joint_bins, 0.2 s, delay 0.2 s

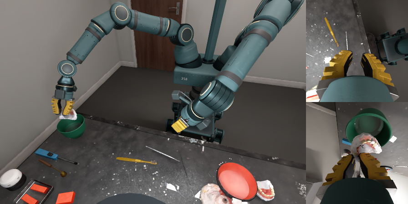R joints 47 49 13 64 -6 27 -70, 647 -602 157, 56 -5 -83, -36 89 -29, 7. L joints -17 58 -2 76 14 55 76, 598 -80 190, -18 -45 -87, -92 39 -1, 23. Torso joints 113. Camera 993 -53 618, -73 -24 -64, -30 95 -2

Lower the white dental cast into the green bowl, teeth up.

131 138 131 123 129 127 125 5 128 128 128 128 128 128 128 61 128
